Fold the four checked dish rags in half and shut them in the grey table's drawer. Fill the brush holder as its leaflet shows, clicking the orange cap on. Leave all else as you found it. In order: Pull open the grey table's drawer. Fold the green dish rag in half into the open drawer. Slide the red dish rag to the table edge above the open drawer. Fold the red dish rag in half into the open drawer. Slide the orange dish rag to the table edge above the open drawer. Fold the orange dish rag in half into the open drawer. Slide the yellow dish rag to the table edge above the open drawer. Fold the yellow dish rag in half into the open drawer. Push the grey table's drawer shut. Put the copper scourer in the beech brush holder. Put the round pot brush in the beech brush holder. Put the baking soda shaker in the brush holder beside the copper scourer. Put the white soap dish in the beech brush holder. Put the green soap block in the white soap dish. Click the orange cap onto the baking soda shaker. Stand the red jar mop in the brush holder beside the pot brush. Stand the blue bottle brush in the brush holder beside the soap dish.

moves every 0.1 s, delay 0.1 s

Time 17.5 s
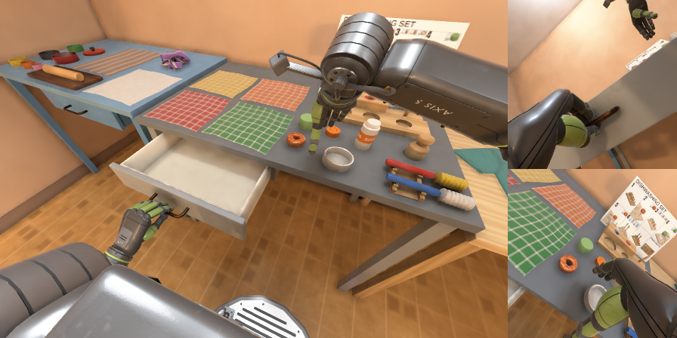C547 R542567342500600500538500593096t515488623i521606624m504606625r487607622l472604602e597535280 L442619320537544582481590460000t515457624i521450623m505453622r487452621l471443610e447615206 E522547

L499496492
L499497492e499494493
L498497491
L498497491
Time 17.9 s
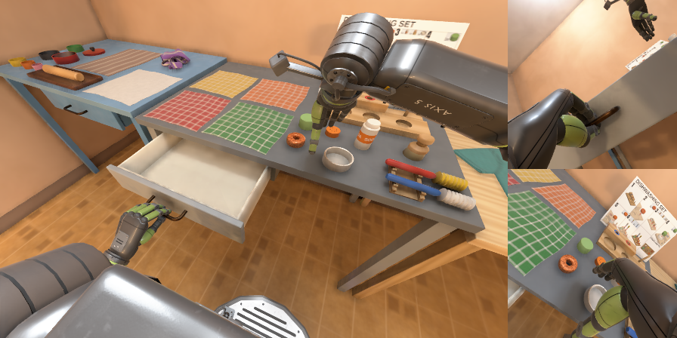C547 R542567342500600500538500593096t515488623i521606624m504606625r487607622l472604602e597535280 L441619318537544582481590460000t515457624i521450623m505453622r487452621l471443610e447613204 E522547

L499497491
L499497492
L499497492
L499497492e499494493
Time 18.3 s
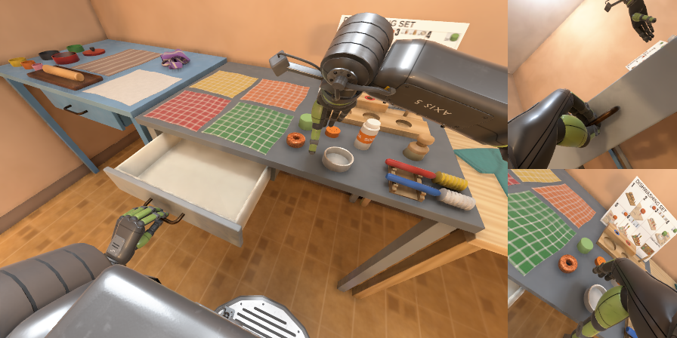C547 R542567342500600500538500593096t515488623i521606624m504606625r487607622l472604602e597535280 L440619316537544582481590460000t515457624i521450623m505453622r487452621l471443610e447612203 E522547

L498497491
L498497491
L499497491e498493493
L499497492
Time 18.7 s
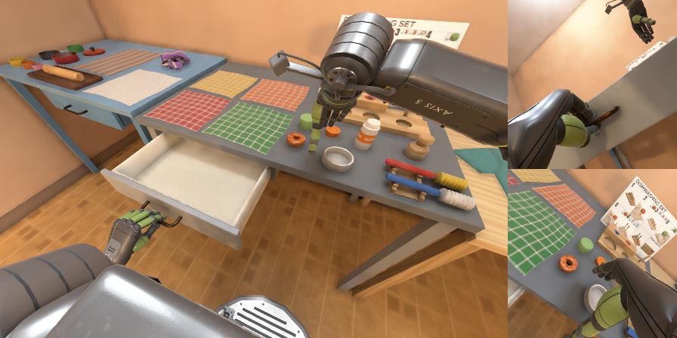C547 R542567342500600500538500593096t515488623i521606624m504606625r487607622l472604602e597535280 L439619314537544581481590460000t515457624i521450623m505453622r487452621l471443610e447611201 E522547

L499497492
L499497492e500493494
L499497491
L499497491
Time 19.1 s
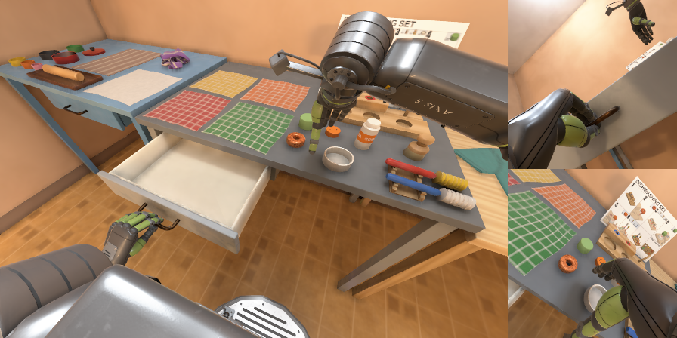C547 R542567342500600500538500593096t515488623i521606624m504606625r487607622l472604602e597534280 L438619311537544581481590460000t515457624i521450623m505453622r487452621l471443610e446609199 E522547

L498497491e499494494
L499497492
L499497492
L499497491
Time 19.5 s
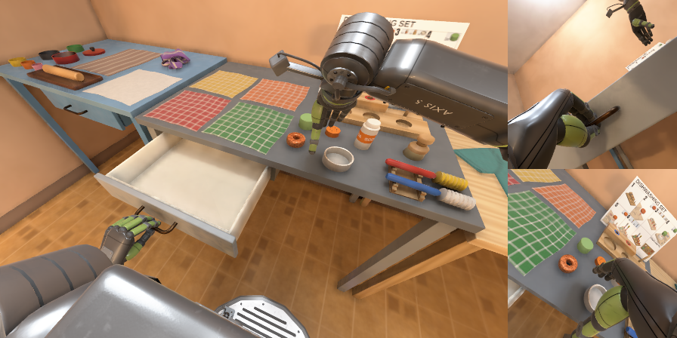C547 R542567342500600500538500593096t515488623i521606624m504606625r487607622l472604602e597535280 L437619309537544581481590460000t515457624i521450623m505453622r487452621l471443610e446607198 E522547

L499497491e500493494
L499497491
L499497492
L499497492
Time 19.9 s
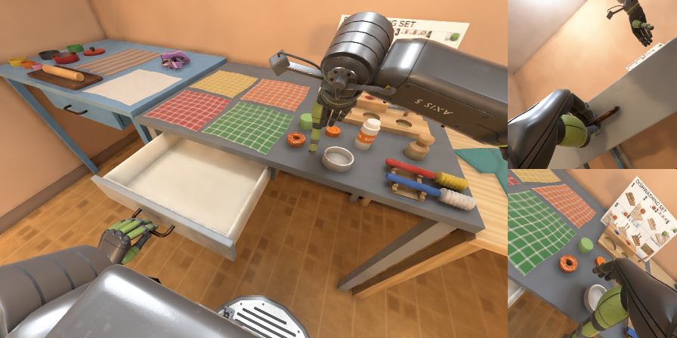C547 R542567342500600500538500593096t515488623i521606624m504606625r487607622l472604602e597535280 L436619307537544581481590460000t515457624i521450623m505453622r487452621l471443610e446606197 E522547

L499497491e499492494
L499497491
hold
L501497496
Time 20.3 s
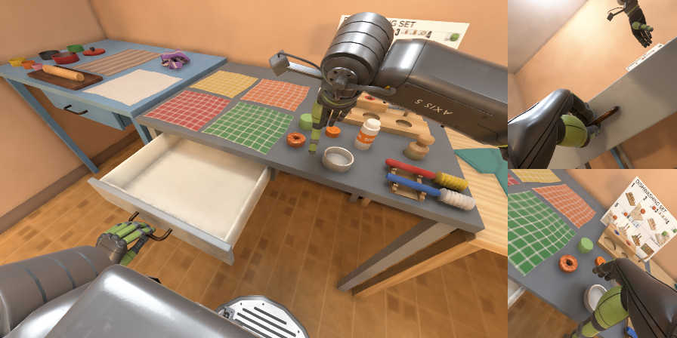C547 R542567342500600500538500593096t515488623i521606624m504606625r487607622l472604602e597535280 L434619305537544581481590460000t515457624i521450623m505453622r487452621l471443610e446604195 E522547

hold
hold
L501499500500500500500
hold
hold
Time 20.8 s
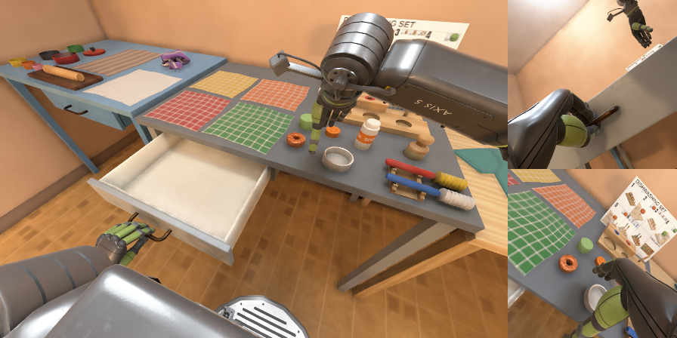C547 R542567342500600500538500593096t515488623i521606624m504606625r487607622l472604602e597535281 L434619305538544582480590461000t515456623i521450624m505453622r487452621l471443610e446604196 E522547

hold
L501499500500500500500
hold
hold
Lt506461474
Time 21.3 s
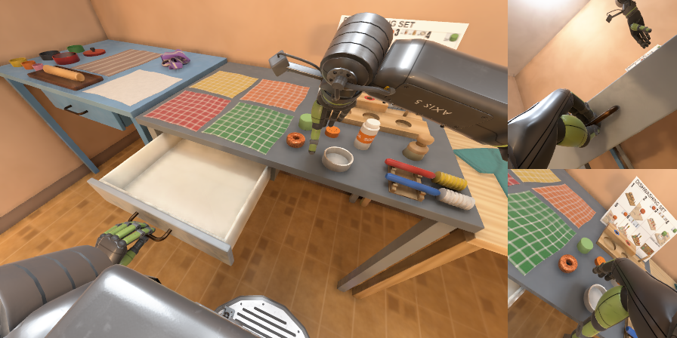C547 R541567342500600500538500593096t515488623i521606624m504606625r487607622l472604602e597535281 L434619305538543582480590462000t515456623i521450624m505453622r487452621l471444610e445605196 E522547

Lt504471484i499512494m499504498r501503499l501504499
Lt500493496i501502499m499500500r500501500l500501500
Lt499504500i501496501m499497501r500499500l500499500
Lt499506500i500494501m500495501r500496500l500497500
Lt499509500i500493501m500493501r500493500l500494500
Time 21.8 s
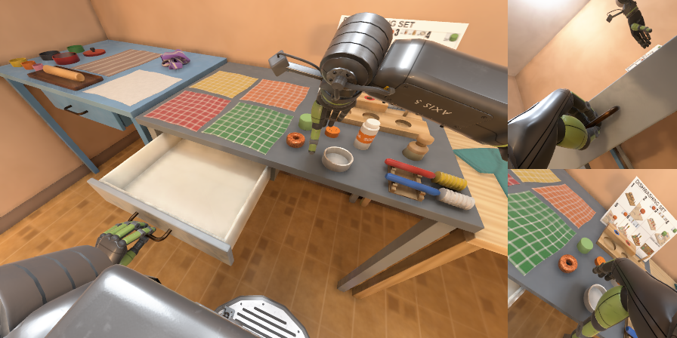C547 R541567342500600500538500593096t515488623i521606624m504606625r487607622l472604602e597535281 L434619305538543582480590461000t515459623i523448624m504452623r487451621l471443610e445605196 E522547

Lt499519500i500481501m500481502r500483500l500487499
Lt500527501i500472501m500472502r500472501l501477499
Li499479501r500478500l501482499
Lt501512500m500486500l501489499
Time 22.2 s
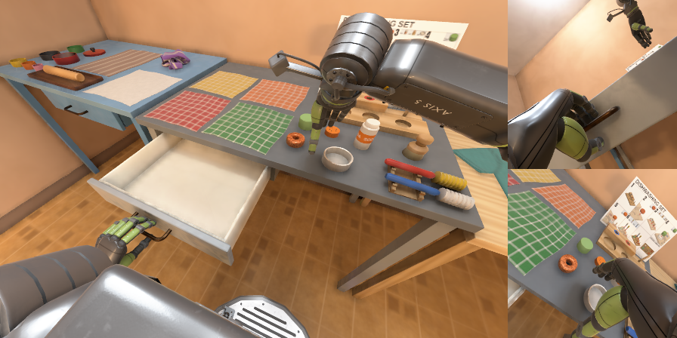C547 R541567342500600500538500593096t515488623i521606624m504606625r487607622l472604602e597535281 L434619305538544582480590461042t514482624i523423626m504427625r487427622l472423610e445605196 E522547

Lt501504500i499495500r500494499l500495500
Li499495499l500497500
Li499495499
Lt500499500
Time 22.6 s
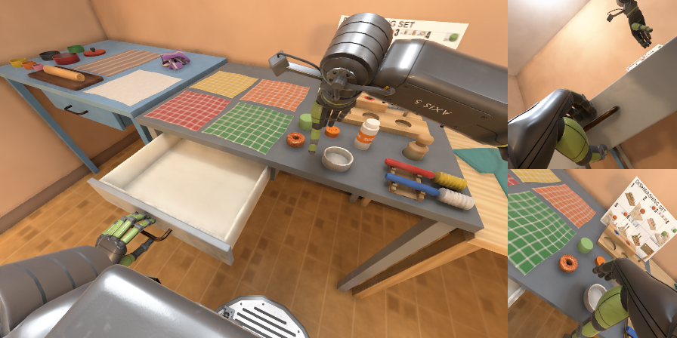C547 R541567342500600500538500593096t515488623i521606624m504606625r487607622l472604602e597535281 L434619305538544582480590461056t515489624i521420625m504418625r487418621l472415609e445605196 E522547

Li499496500
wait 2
L500497497499500500500
L498494492498499499500e497488491
L496493488i500499500e493482487
L495492487i501502500e490480487
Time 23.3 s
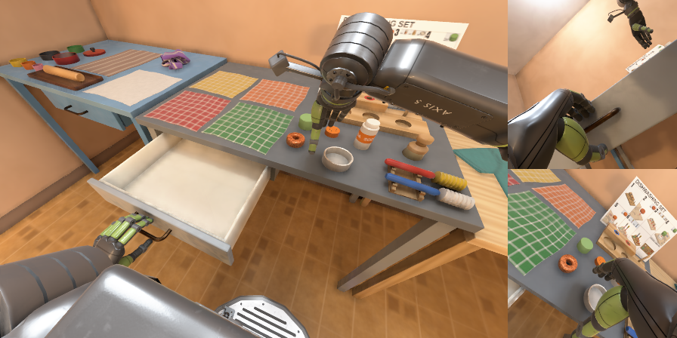C547 R541567342500600500538500593096t515488623i521606624m504606625r487607622l472604602e597535281 L434618303537544581481590460057t515489624i520416625m504418625r487418621l472415609e445602194 E522547

L495492487e490480488
L495492488e490480489
L496494490499500499500e492483492
L497495493e495488494
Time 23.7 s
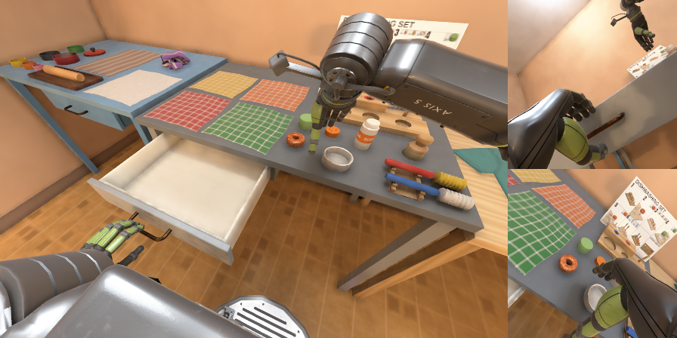C547 R541567342500600500538500593096t515488623i521606624m504606625r487607622l472604602e597535281 L431615297537545581482589459056t515488624i521418625m504418625r487418621l472415609e441594189 E522547

L499497497500500500500e497494497
hold
hold
hold
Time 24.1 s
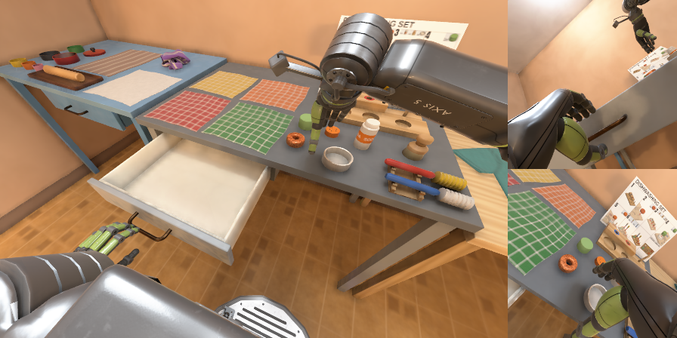C547 R541567342500600500538500593096t515488623i521606624m504606625r487607622l472604602e597535281 L430614296538545581482589459056t515488624i521418625m504418625r487418621l472415609e439591188 E522547

hold
L501500501
hold
L501500501
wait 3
R501495501e500496500 L500495500e500495500
R501488501e500488500 L500488500e500488500
R501480500e500480500 L501480501e500481500
